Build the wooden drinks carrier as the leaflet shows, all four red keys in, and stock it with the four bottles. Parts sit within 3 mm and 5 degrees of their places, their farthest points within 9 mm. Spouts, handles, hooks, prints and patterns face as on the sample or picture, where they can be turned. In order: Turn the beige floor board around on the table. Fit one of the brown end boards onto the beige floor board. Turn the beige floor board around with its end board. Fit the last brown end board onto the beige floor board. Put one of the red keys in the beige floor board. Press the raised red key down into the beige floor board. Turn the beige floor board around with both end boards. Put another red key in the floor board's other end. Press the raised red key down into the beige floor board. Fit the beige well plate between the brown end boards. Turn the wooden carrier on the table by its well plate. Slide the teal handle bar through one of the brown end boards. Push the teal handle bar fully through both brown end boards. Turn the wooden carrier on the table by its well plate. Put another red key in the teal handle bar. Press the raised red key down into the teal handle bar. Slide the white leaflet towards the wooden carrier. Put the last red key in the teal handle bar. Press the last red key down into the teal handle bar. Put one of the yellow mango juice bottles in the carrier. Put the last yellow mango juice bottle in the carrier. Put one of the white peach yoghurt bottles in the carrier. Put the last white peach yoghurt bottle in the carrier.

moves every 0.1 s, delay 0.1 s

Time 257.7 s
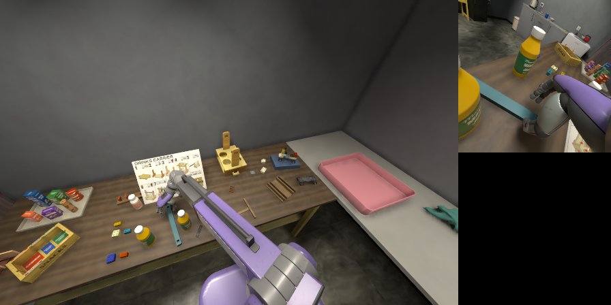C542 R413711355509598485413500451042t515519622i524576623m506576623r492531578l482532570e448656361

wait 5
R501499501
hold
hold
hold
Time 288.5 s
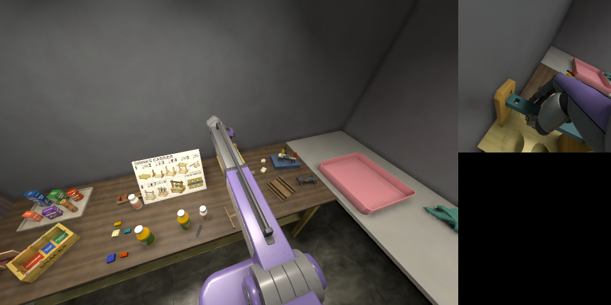C542 R498669474491596526595501530020t513530621i522565623m505565622r492529564l483531557e485622426

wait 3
R501498500502500501500
R502496496503499502500
R503495493503499502500
R504495490503499502500
R504495489503500502500
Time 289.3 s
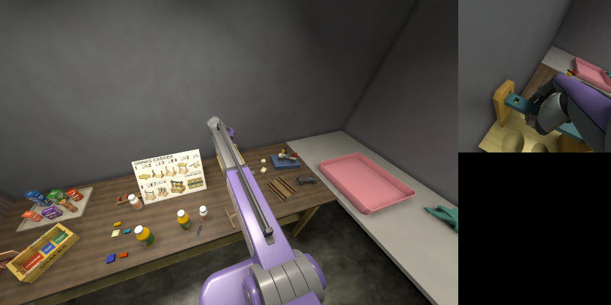C542 R499668473489595528595502531020t515530621i523565623m505565622r492529564l483531557e486621422

R504495490503500502500
R503496493502500501500
hold
hold
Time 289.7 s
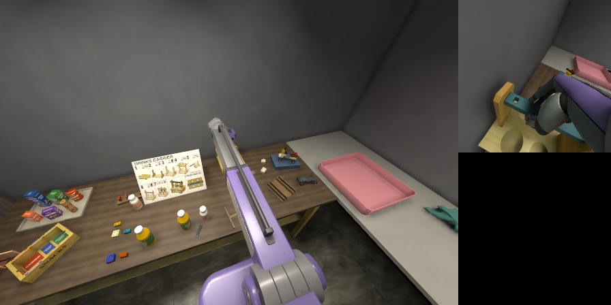C542 R500664472487594532595503532020t515530621i523565623m505565622r492529564l483531557e489617420

hold
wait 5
R501498498
hold
hold
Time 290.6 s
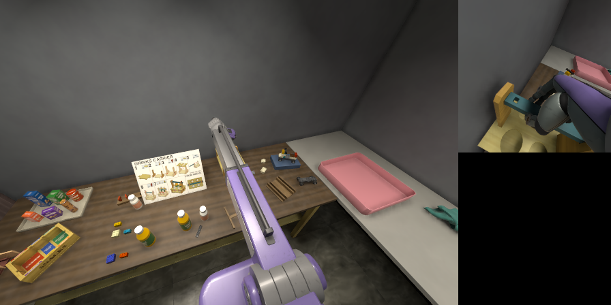C543 R500667469487594532595502531020t515530621i523565623m505565622r492529564l483531557e488621417

hold
R502500497499500501500
R503501495498500501500
R502500495498500501500
R501499497m500491497
hold
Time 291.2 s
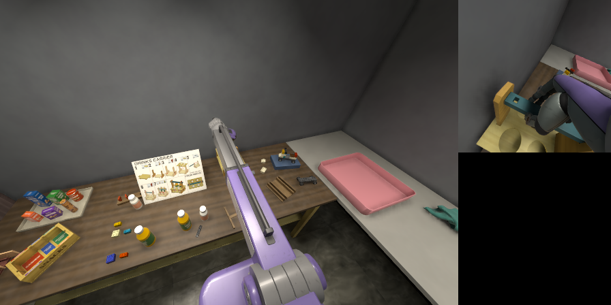C543 R500668468487594530595504531020t515530621i523565623m505565622r492529564l483531557e489620416

R501499499
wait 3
R501499501499500500500
R500499503
R499499505
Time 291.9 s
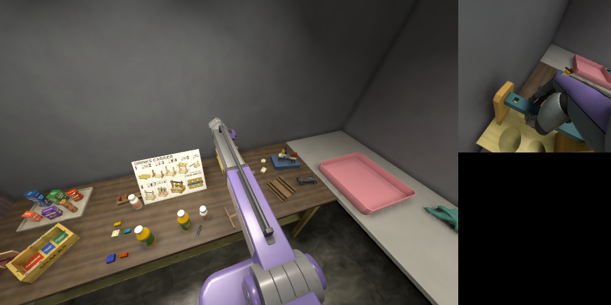C543 R500668468486595530595504531020t515530621i523565623m506565622r492529564l483531557e489620417

R499499506
R499499506
R499498506
R499498504
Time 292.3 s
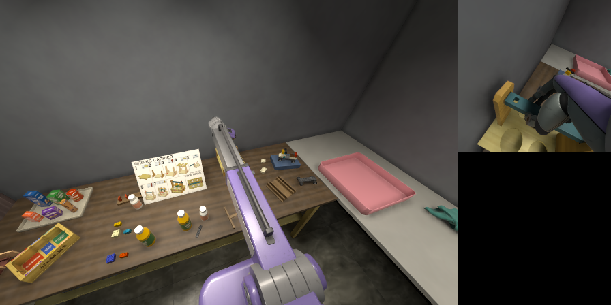C543 R500668470487595529595504531020t515530621i523565623m506565622r492529564l483531557e488621419

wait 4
Rt504524490
hold
hold
R500498501
R499498503
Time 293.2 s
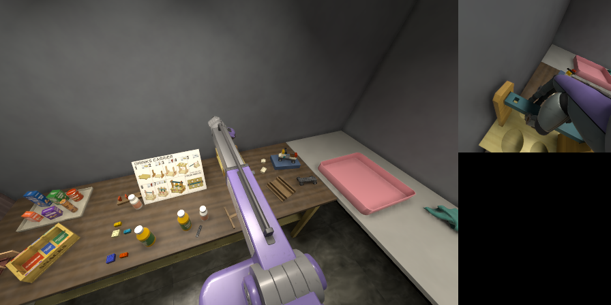C543 R499668471487595529595504531020t515530621i523565623m506565622r492529564l483531557e487621420

R499498505
R499498506
R499499506
R499499506
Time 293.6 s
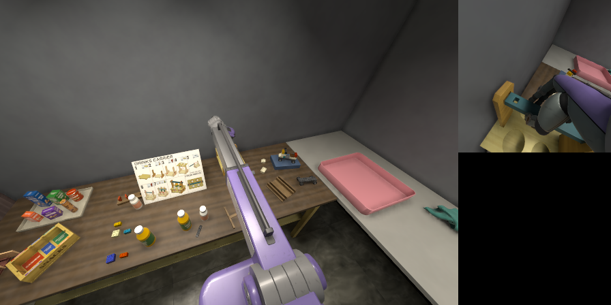C543 R499668473487595529595504530020t515530622i523565623m506565622r492529564l483531557e487620422

R499499506
R498499508
R497499509
R497499510t504523491m500490496
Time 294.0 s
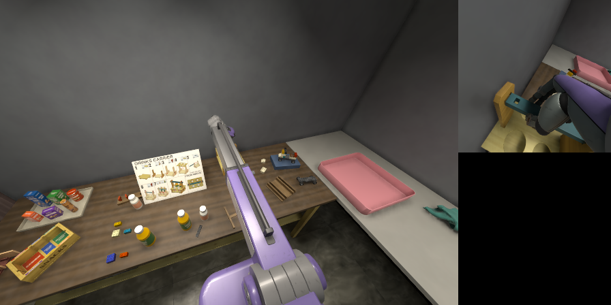C542 R498668475487595529595504530020t513530621i522565623m505565622r492529564l483531557e486621425

R497500510
R498500508
R499500504
R500500500
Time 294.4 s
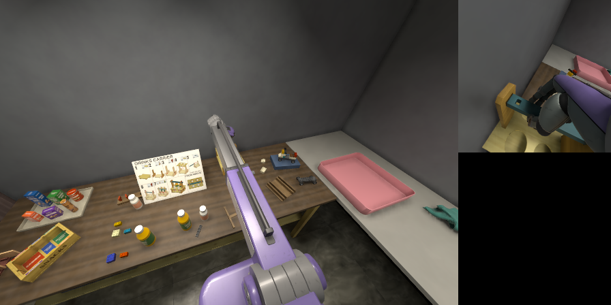C542 R498667476487595529595504530020t510529621i522564623m505565622r492529564l483531557e486620426

R502500496
R503500493
R504499491
R504499489
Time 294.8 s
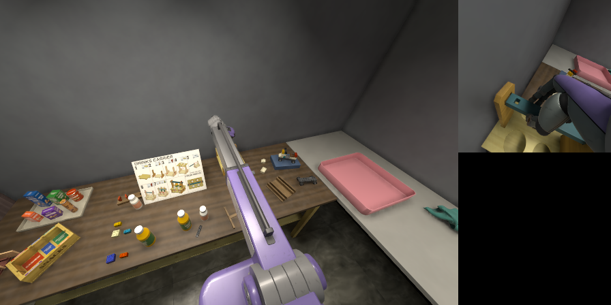C542 R498668473487595529595504530020t512529621i523564623m505565622r492529564l483531557e487620423

R504498489
R504499490
R503499493
Rt503523491
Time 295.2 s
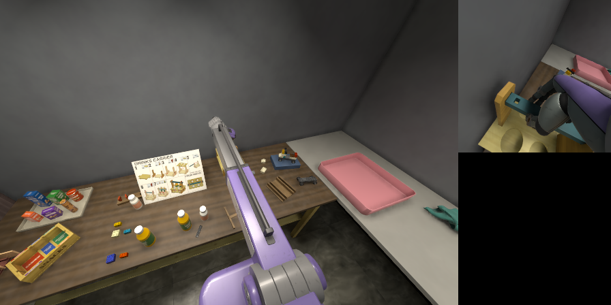C542 R500665472486595529595504532020t513529621i523564623m505565622r492529564l483531557e489617421

hold
hold
hold
hold
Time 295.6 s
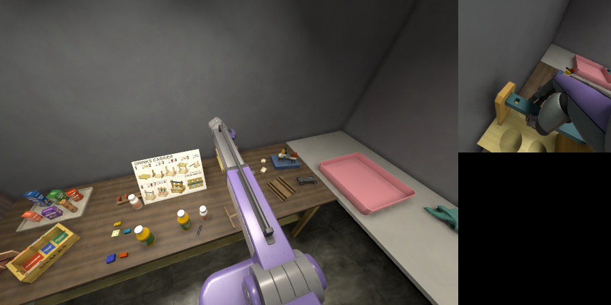C543 R500668469486595529595504531020t513529621i523564623m505565622r492529564l483531557e488621418

hold
R501498500500500501500t502523491m500491497
R500498502
R500498504500500501500
R499498505
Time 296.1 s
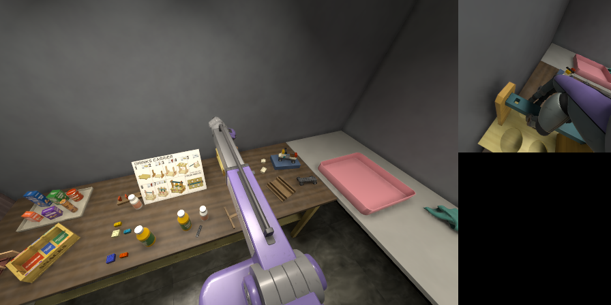C543 R500668470486595529595505530020t512529621i523564623m506565622r492529564l483531557e489620418

R499498506
R499498505
R500498503
hold
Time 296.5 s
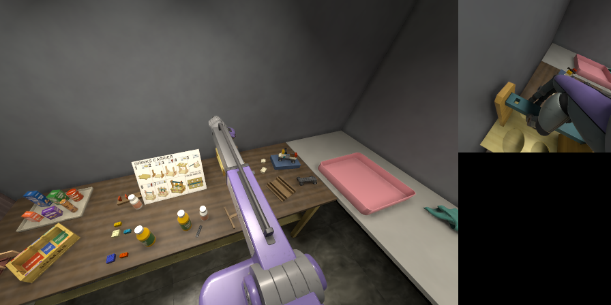C543 R499668472486595529595505530020t512529621i523564623m506565622r492529564l483531557e488620421

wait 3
Rt502522491
hold
hold
R500499502
R499499504
R499499505
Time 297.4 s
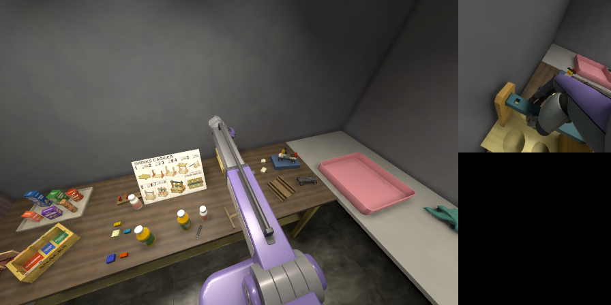C543 R499668473486595529595505530020t512529621i523564623m506565622r492529564l483531557e488620421

R499498505
R498499506
R498499506
R498499506
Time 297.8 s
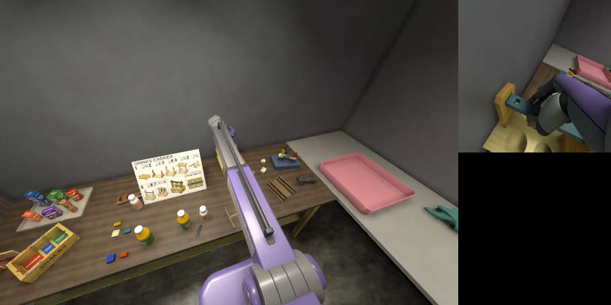C542 R498667475486595529595505530020t511529621i523564623m506565622r492529564l483531557e487620424

R498500507
R498501508
R498501508
R497501508
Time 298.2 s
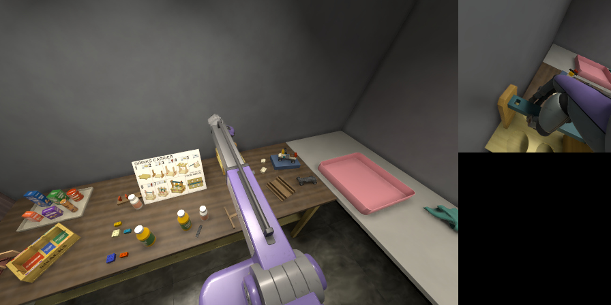C542 R498667477486595529595505530020t510529621i523564623m505564622r492529564l483531557e486620426

R497502508
R498502507
R499502504
R501502499
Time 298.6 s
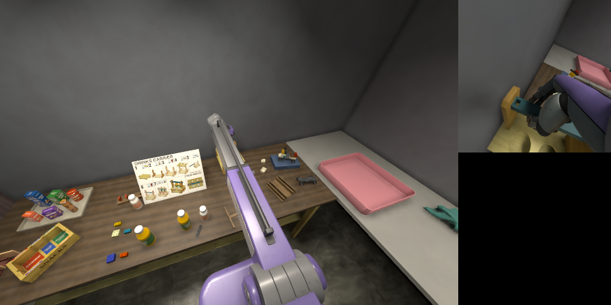C542 R497667478486595529595505530020t510529621i523564623m505564622r492529564l483531557e486620428

R502503495
R503502491
R504502489
R504501488
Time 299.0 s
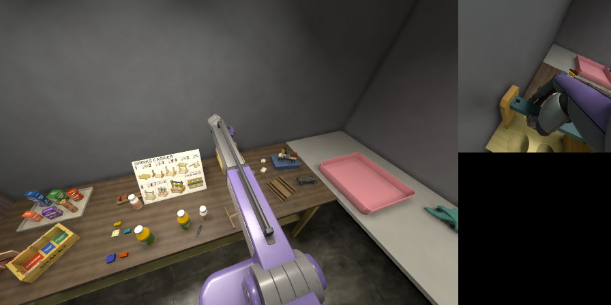C542 R498667476486595529595505530020t511529621i523564623m506564622r492529564l483531557e487620425

R504501489
R504500489
R503499489
R503499492
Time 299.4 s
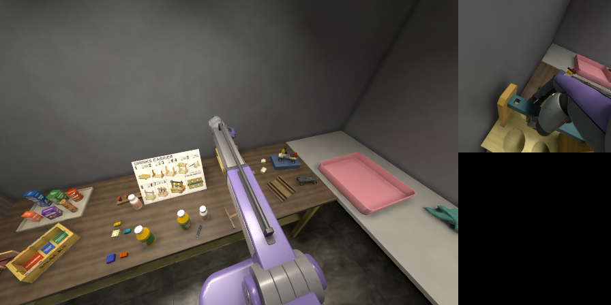C543 R499668471486594529595505530020t511529621i523564623m506565622r492529564l483531557e488620421

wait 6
Rt501512497i500494499m500495498
Rt500501500i500501500m499500500r500500501
Rt500499500m500501500r500500501
Rr500500499
Rt500500499i500501500m500501500r500500499
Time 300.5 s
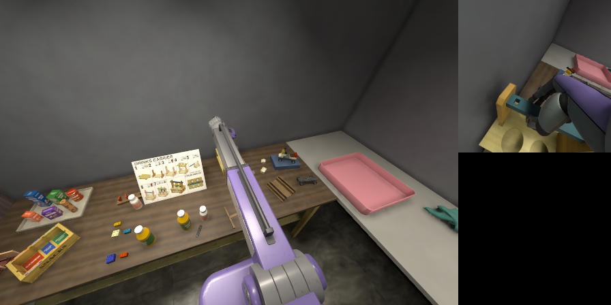C543 R500668470485595529595505530023t511527622i523565623m505566622r492528565l483531557e489620419

Rt500499500m500501500
Rt500495500i500506500m500505500r500500501
Rt502491500i500509500m500509500r500500504l499501504
Ri500509500m501508500r499502509l499500508
Rt503496501l499500510
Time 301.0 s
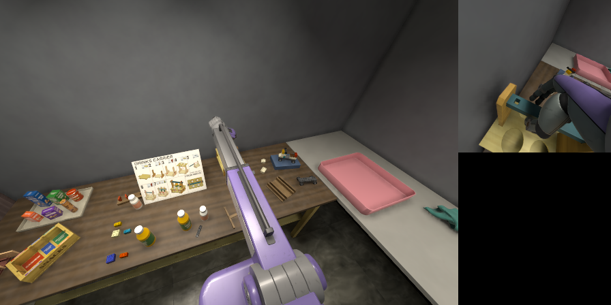C543 R500668470485595529595505530037t512521621i523573623m506573622r492528568l483532559e489620419

Rr499502508l500501507
Rr500501503l500501505
R501494498r500501503l500501504
R502487495
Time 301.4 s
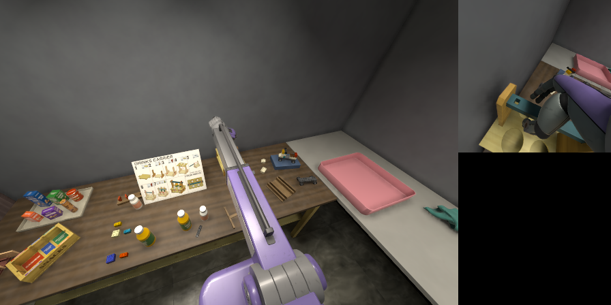C543 R500668470485595529595505530043t515519622i523576623m506576622r492531576l482532568e489620419

R503479494
R503473495
R503473497l500500501
R502476498
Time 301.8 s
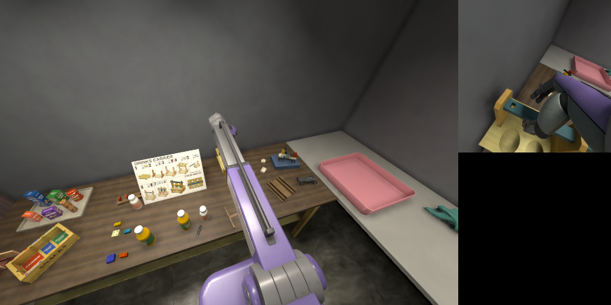C543 R500660468485595529595505531042t515519622i523576623m506576622r492531578l482532570e489614417

R501485498
R500492499
hold
hold
